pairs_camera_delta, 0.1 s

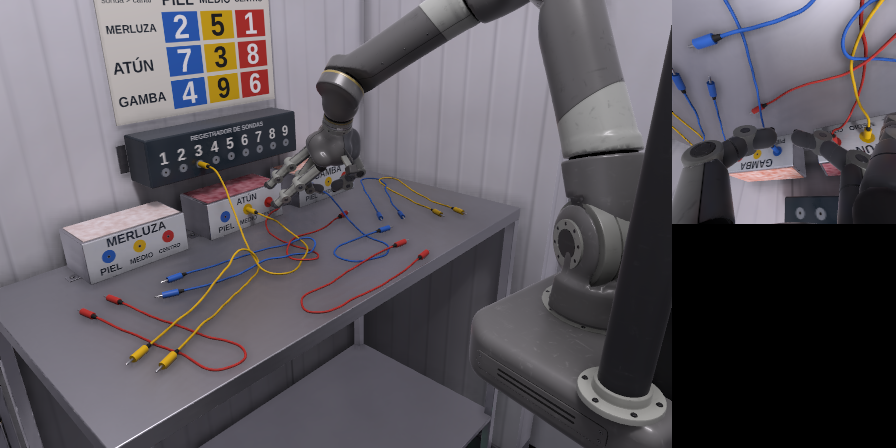R -20 -77 1184, -13 68 73, -94 16 -31, 17, tips 0 -21 158, 30 125 157, 0 19 160, -30 125 157. Base. Camera 475, -2 -92 -39

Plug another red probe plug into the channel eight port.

position x=+13 y=-8 z=-16 rotation rx=+0.4 ry=+14.4 rz=+0.6 grip=+1 thumb thumb_x=+0 thumb_y=-1 thumb_z=+1 index index_x=+0 index_y=+0 index_z=+0 middle middle_x=+0 middle_y=+0 middle_z=+0 ring ring_x=+0 ring_y=+0 ring_z=+0 | base forward=+0 left=+0 turn_left=+0.0
